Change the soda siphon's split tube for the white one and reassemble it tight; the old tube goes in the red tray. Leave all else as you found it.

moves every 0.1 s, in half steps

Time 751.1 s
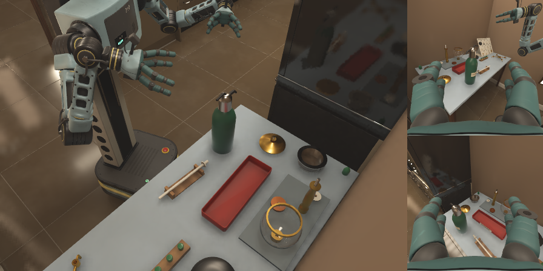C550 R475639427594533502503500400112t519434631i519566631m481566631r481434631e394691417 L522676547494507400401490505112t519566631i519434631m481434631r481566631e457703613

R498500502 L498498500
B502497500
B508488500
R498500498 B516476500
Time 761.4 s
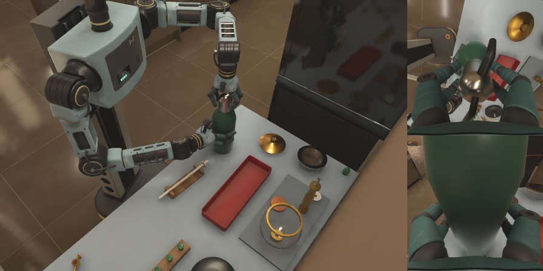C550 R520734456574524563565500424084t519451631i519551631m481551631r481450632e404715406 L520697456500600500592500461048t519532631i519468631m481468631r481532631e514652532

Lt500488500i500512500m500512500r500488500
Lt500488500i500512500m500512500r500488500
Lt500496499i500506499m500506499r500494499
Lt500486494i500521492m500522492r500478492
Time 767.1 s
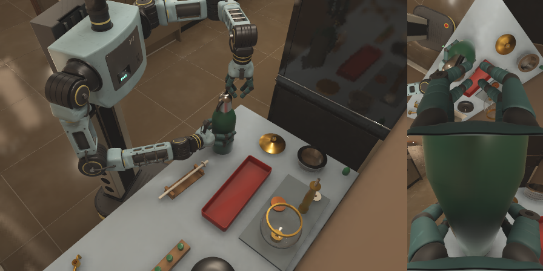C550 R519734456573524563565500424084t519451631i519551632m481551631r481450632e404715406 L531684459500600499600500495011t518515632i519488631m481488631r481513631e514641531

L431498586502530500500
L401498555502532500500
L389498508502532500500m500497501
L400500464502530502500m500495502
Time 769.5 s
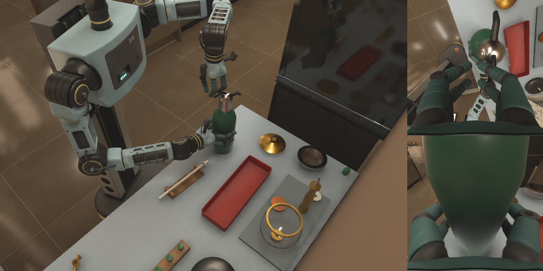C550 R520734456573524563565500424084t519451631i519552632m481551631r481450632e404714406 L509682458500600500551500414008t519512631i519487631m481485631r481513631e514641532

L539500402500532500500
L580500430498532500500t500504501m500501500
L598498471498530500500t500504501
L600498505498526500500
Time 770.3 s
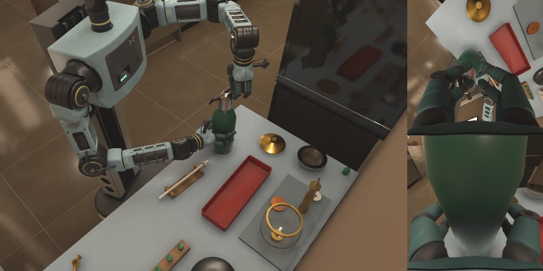C550 R520733456573524563566499424084t519451631i519551632m481551631r481450632e404715406 L532682455500600500518500402010t519513631i519487631m481491630r481513631e514641526

L458494600500532500500t500512500i500487500m500483501r500512500
L420486568500532500500t500519500i500481500m500471501r500519500
L419474522502526500500m500470500
L444462471m500481499r500514500
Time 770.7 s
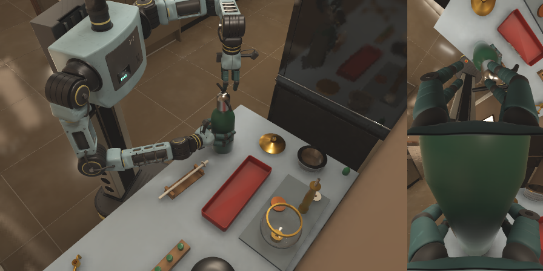C550 R519733456574524563565499424084t518451631i519551632m481551631r481450632e403715406 L522680466501600499501499400043t519530631i519471631m481465631r481528631e513642540

L471460442m500497500r500509500
L489470437m500504500r500508500
R502502500 L495486454500502502500m500506501r500506500
L495494474r500500499
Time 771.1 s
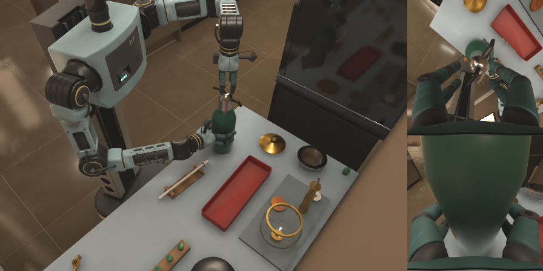C550 R520734456574524563565500424084t519450631i519551632m481550632r481450632e404715406 L520676457500600501499501400048t519532631i519468631m481466631r481535631e514639531

Lr500498500
Lm500501500r500497500
L498498500
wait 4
L498502500
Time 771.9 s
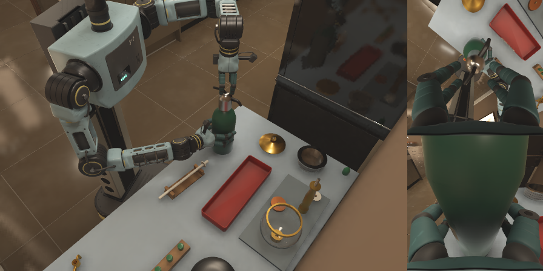C550 R520734456574524563565500424084t519450631i519551632m481550632r481450632e404715406 L520675456500600500499500400048t519532631i519468631m481468631r481532631e514639530

hold
hold
hold
L496498502
hold
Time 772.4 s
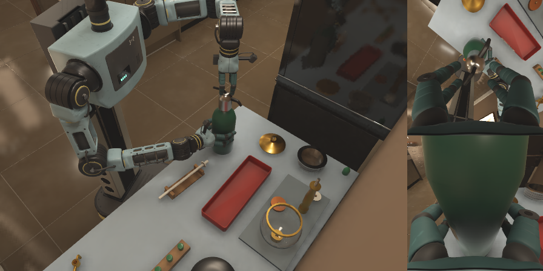C550 R520734456574524563565500424084t519450631i519551632m481550632r481450632e404715406 L520676456500600500499500400048t519532631i519468631m481468631r481532631e514639530

L496500502
L498506500500506500500
L498514500500512498500
L496534500500518498500
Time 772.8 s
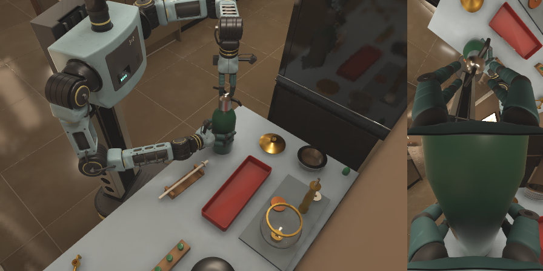C550 R520734456574524563565500424084t519450631i519551632m481550632r481450632e404715406 L520677456500600500496500400048t519532631i519468631m481468631r481532631e514639530

L496556502500520498500
L496578502500516500500
L496586502
L496576500
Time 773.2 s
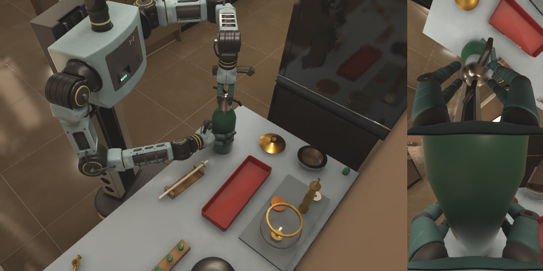C550 R520734456574524563565500424084t519450631i519551632m481550632r481450632e404715406 L520689456500600500487500401048t519532631i519468631m481468631r481532631e514644531

L496558500
L498532500
L498516502
hold
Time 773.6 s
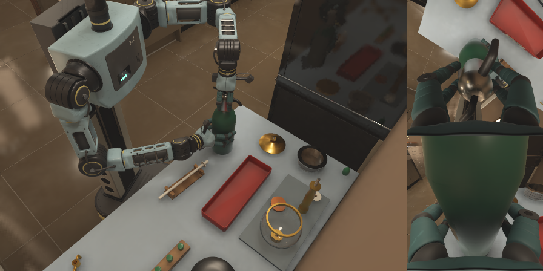C550 R520734456574524563565500424084t519450631i519551632m481550632r481450632e404715406 L520695456500600500486500401048t519532631i519468631m481468631r481532631e514648532

Lt500494500i500506500m500506500r500494500
Lt500488500i500512500m500512500r500488500
Lt500488500i500512500m500512500
Lt500496499i500506499m500506499r500494499
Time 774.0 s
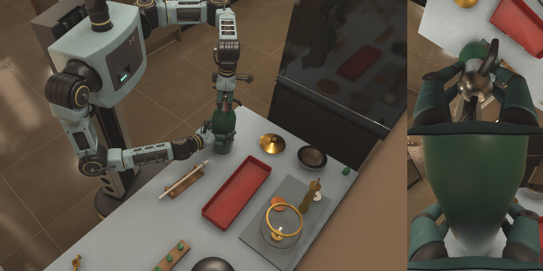C550 R520734456574524563565500424084t519450631i519551632m481550632r481450632e404715406 L520695456500600500486500401034t519525632i519475632m481475632r481524631e514648532

Lt500488495i500518493m500518493r500483494
Lt500477490i500533484m500533484r500469485
L498498500500492500500
L498496500500456500500m500530486
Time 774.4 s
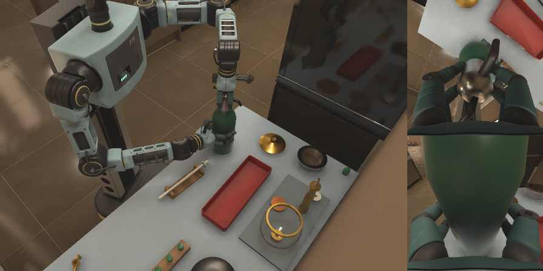C550 R520734456574524563565500424084t519450631i519551632m481550632r481450632e404715406 L520695456500600500489500401029t520523630i519477630m481478630r481522630e514648532

L496496500500412500500i500530486r500471487
L496496500500380500500t499480492e500492498
L496496500500364498500t499479491i500532484m500532484r500469485
L498496500500360498500t499476490i500536481m500536481r500465482
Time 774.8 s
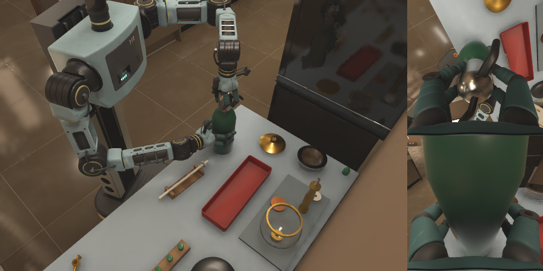C550 R520734456574524563565500424084t519450631i519551632m481550632r481450632e404715406 L520695456500600500542500409029t520523630i519478630m481478630r481522630e514647532

L498496502500358498500t499473488i500540477m500539477r500461478
L498496502500356500500t498472487i500541475m500541475r500460476
L498494502500364500500
L498490502500402500500
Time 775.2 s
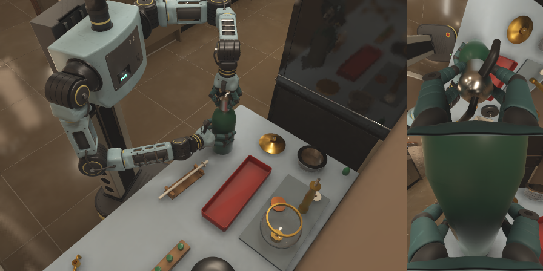C550 R520734456574524563565500424084t519450631i519551632m481550632r481450632e404715406 L520695456500600500597500475028t520522630i519478630m481478630r481522630e514647532

L496484500500444500500
L496484500
hold
Lt499477490i501535481m501534482r501466482
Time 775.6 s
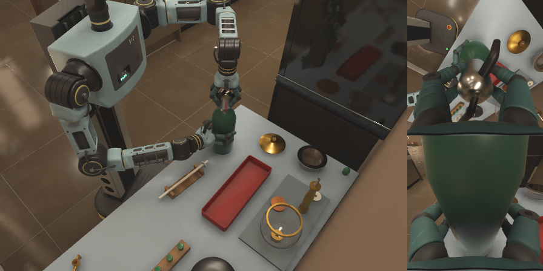C550 R520734456574524563565500424084t519450631i519551632m481550632r481450632e404715406 L520694456500600500600500491028t520522630i519478630m481478630r481522630e514646532

Lt499478491i501534482m501533483r501467483
Lt499475489i501538478m501537479r501463479
Lt498472487i501541474m501541475r501460475
Rt500518500i500471499m500471499r500527499 L498492500
Rt500499500i500499500m500499500r500499500 L498482500m501540475
Rt500498500i500502500m500502500r500498500 L498464500i501541475m501540475r501460476
Rt500496500i500504500m500504500r500496500 L496444502
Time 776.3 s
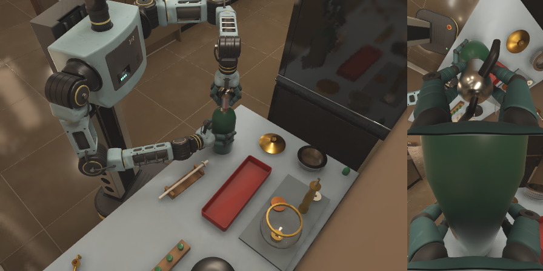C550 R520734456574524563565500424088t519448631i519552632m481552631r481448632e404715406 L520691456500600500600500491028t520522630i519478630m481478630r481522630e514645531

R494488498t500490500i500510500m500509500r500491500 L504430506500496500500
R488472493t500489500i500511500m500510500r500490500 L515426511500486500500
R481444485498500502500t500494500i500506500m500506500r500494500 L529438518500474500500
R473410478496500506500i500501499 L541462524500464498500
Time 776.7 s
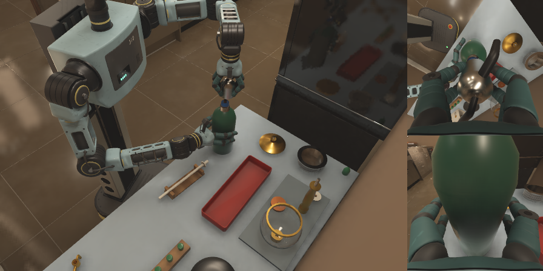C550 R518730455574524563565500424109t519437631i519562632m481561631r481439632e403715405 L522681457500600500600500497028t520522630i519478630m481478630r481522630e514641532

R471382478489498511500 L547482529500458498500
R477366485481498521500 L550494529502456498500
R488362493474500531500 L550498531502454500500
R500366498470502536500 L552498531500454500500
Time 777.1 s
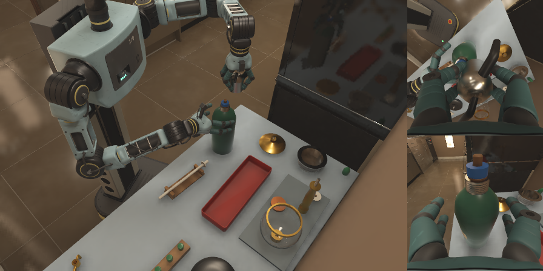C550 R515713452570534563566500425106t519439631i519561631m481561631r481439632e405714403 L529679461500600500598500518028t520522630i519478630m481478630r481522630e514640534

R510378507468502538500t500512500i500488500m500489499r500511499 L552498531500454500500
R521392517466502538500i500487500 L550498529500456498500
R529406524466502536500t500511500i500488500m500489499r500510499 L550498529500456498500
R531418528468500534500t500511500i500488500m500489500r500511500 L550498529500456498500t498473487i501541474m501541475r501460475
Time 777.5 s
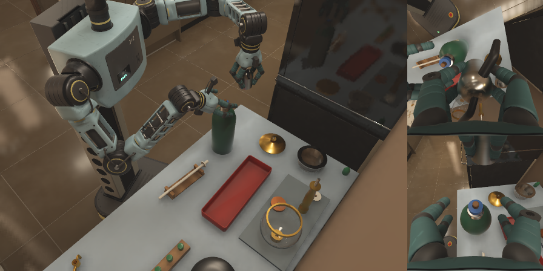C550 R518693454560561552565501424084t519450631i519550631m481551631r481449631e430708404 L539679466500600500589500545028t520522630i519478630m481478630r481522630e513640536

R527432527472500529500t500512500i500488500m500487500r500512500 L548498529500456500500i501541474m501541475r501460475
R519448521481500523500t500511500i500488500m500487500r500512500 L545498528500458500500i501541474m501541475r501460475
R509466515487500513500t500511500i500488500m500488500r500512500 L537498522500466498500i501541474m501541475r501460475
Rt500510500i500489500m500489500r500512500 L525498515500474498500i501541474m501541475r501460475
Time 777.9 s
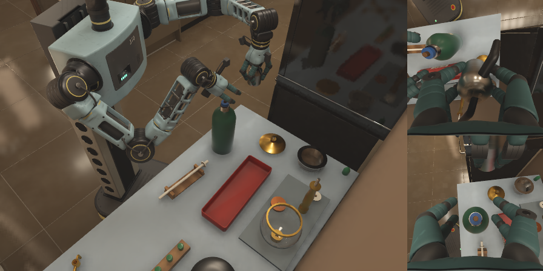C550 R522684458550575543565500424058t519463631i519537631m481538631r481461631e448698408 L547679471499600500576500565028t519522630i519478630m481478630r481522630e513640537

Rt500505500i500495500m500495500r500505500 L514498509t499473488i501541474m501541475r501460476
Rt500504500i500496500m500495500r500505500 L506496504i501541474m501541475r501460476
R498498498500500500500t500504499i500495499m500495499r500505499 Li501541474m501541475r501460476
Rt500510498i500485497m500485497r500515497 Li501541474m501540475r501460475
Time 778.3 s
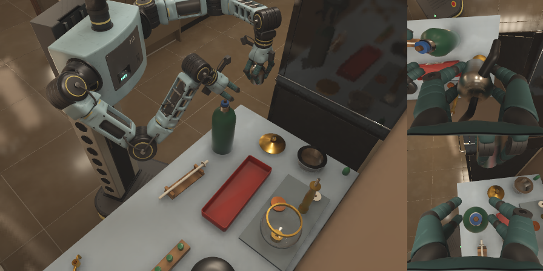C550 R522683458549576543565500424044t519470631i519531631m481531631r481469631e449697408 L550679472500600500572500569028t520522630i519478630m481478630r481522630e513640538

Rt500504499i500495499m500495499r500505499 Li501541474m501540475r501460475
Rt500498501i500502501m500502501r500499501 Lt498473488i501541474m501540475r501460475
Rt500495501 Li501541474m502540475r502460475
Li502541474m502540475r502460475
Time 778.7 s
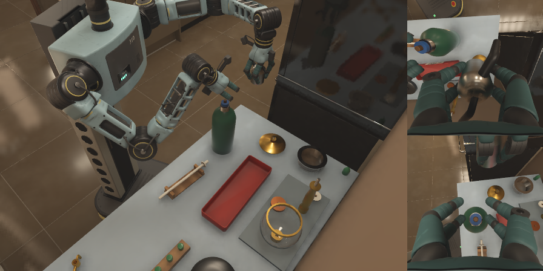C550 R522683458549576543565500424039t519472631i519527631m481527631r481473631e449696408 L550679472500600500572500569028t520522630i519478630m481478630r481522630e513640538

L496498498500498500500i502541474m502540475r502460475
Li502541474m502540475r502460475
L494498498i502541474m502540475r502460475
Li502541474m502540475r502460475
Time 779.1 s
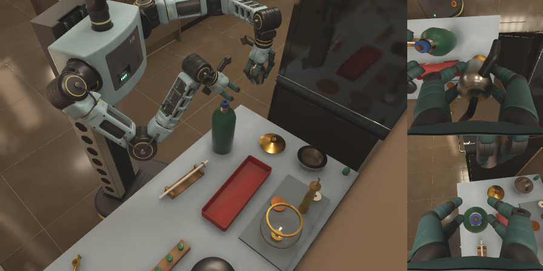C550 R522683458549576543565500424042t519471631i519529631m481529631r481471631e449696408 L550679472500600500571500570028t520522630i519478630m481478630r481522630e513640537

Li502541474m502540475r502460475
Li502541474m502540475r502460475
Li502541474m502540475r502460475
R496502500 Li502541474m502540475r502460475
R496512498 Li502541474m502540475r502460475
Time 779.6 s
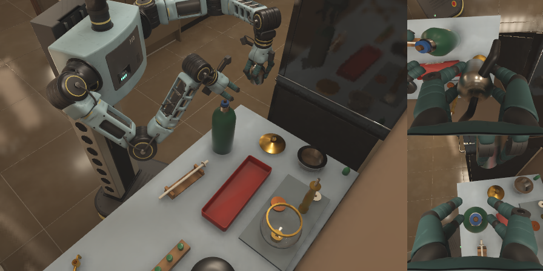C550 R522683458549576543565500424042t519471631i519529631m481529631r481471631e449697408 L549679472500600500571500570028t520522630i519478630m481478630r481522630e513640537

R496524498 Li502541474m502540475r502460475
R496538496 Li502541474m502540475r502460475
R494548498 Li502541474m502540475r502460475
R494546498 Li502541474m502540475r502460475
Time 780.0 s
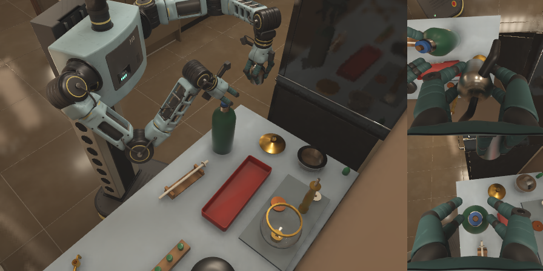C550 R522689458549576543565500424042t519471631i519529631m481529631r481471631e446699408 L549679472500600500571500570028t520522630i519478630m481478630r481522630e513640537

R496536498 Li502541474m502540475r502460475
R498520498 Li502541473m502540475r502460475
Li502541473m502540475r502460475
R496502500 Li502541474m502540475r502460475
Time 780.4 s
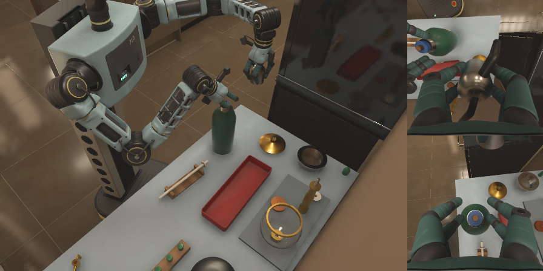C550 R522693457549576543565500424042t519471631i519529631m481529631r481471631e443701407 L549679472500600500571500570028t520522630i519478630m481478630r481522630e513640537

R496500500t500506500i500494500m500494500r500506500 Li502541474m502540475r502460475
Rt500511500m500489500 Li502541474m502540475r502460475
Rt500505500m500495500 Li502541474m502540475r502460475
Rt500505500i500494500m500494500r500506500 Li502541474m502540475r502460475
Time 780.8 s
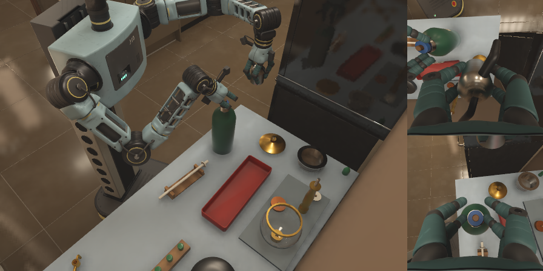C550 R522693458549576543565500424029t519479631i519524631m481522631r481476631e443701407 L549679472500600500571500570028t520522630i519478630m481478630r481522630e513640537

Rt500503499i500494498m500495498r500506498 Li502541474m502540475r502460475
Rt500513496i500481493m500480493r500519493 Li502541474m502540475r502460475
Rt500505499i500492498m500492498r500508498 Li502541474m502540475r502460475
Rt500510496i500483493m500480492r500520492 Li502541473m502540475r502460475
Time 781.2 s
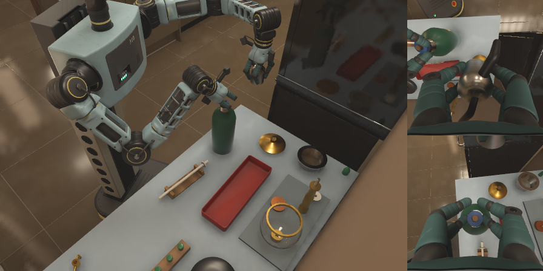C550 R522693458549576543565500424008t519487629i519511628m481519631r481480630e443701407 L549679472500600500571500570028t520522630i519478630m481478630r481522630e513640537

Rt500494503i500508504m500500501r500501501 Li502541473m503540475r503460475
R498488500i500509504 Lt498474488i502541473m503540475r503460475
R498476500t500493503 Li503541473m503540475r503460475
R498452500 Li503541474m503540475r503460475
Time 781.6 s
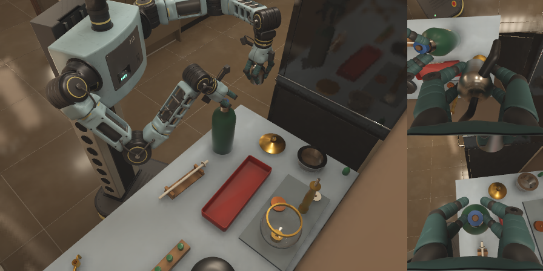C550 R522691458549576543565500424019t519482631i519517631m481521632r481480632e444701407 L549679472500600500571500570028t520522630i519478630m481478630r481522630e513640537

R498436494i500502500m500498500 Li503541474m503540475r503460475
R502448466m500497500r500503500 Li503541474m503540475r503460475
R506474432 Lt498474489i503541474m503540475r503460475
R509512400m500497499r500503499 Li503541474m503540475r503460475
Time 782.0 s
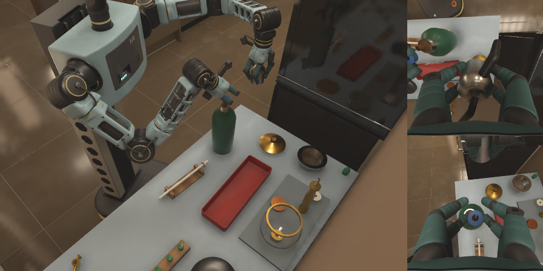C550 R523684452549576543565500424021t519482631i519518631m481520632r481480632e448697406 L549679472500600500571500570028t519522630i519478630m481478630r481522630e513640537

R512540383m500496499 Li503541474m503540475r503460475
R513558379m500496498r500503499 Li503541474m503540475r503460475
R511568378r500504499 Li503541474m503540475r503460475
R504580388m500496498 Li503541474m503540475r503460475
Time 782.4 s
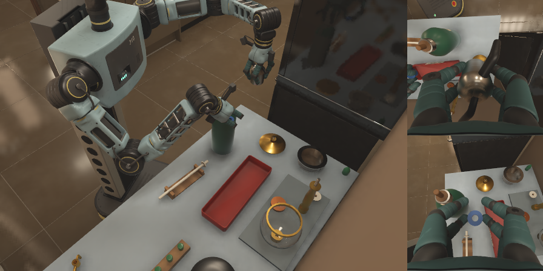C550 R525692434549576543566501425021t519482631i519518631m481520631r481480632e441700398 L549679472500600500571500570028t519522630i519478630m481478630r481522630e513640538

R493592403 L498498500i503541474m503540475r503460475
R473606436 Li503541474m503540475r503460475
R455614472m500495499r500505498 Li503541474m503540475r503460475
R439612511 Li503541474m503540475r503460475
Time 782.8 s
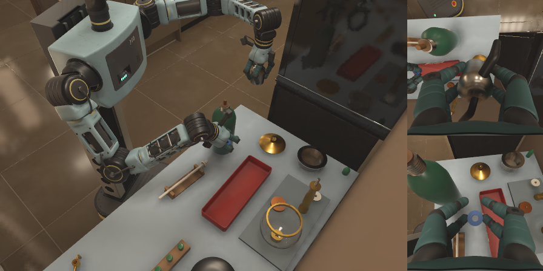C550 R522708422549576543565500424021t519482631i519518631m481520631r481480632e429706393 L550679472500600500571500570028t519522630i519478630m481478630r481522630e513640537

R432608540 Li503541474m503540475r503460475
R428600562 Li503541473m503540475r503460475
R426594574 Li503541473m503540475r503460475
R425592580r500505499 Li503541473m503540475r503460475
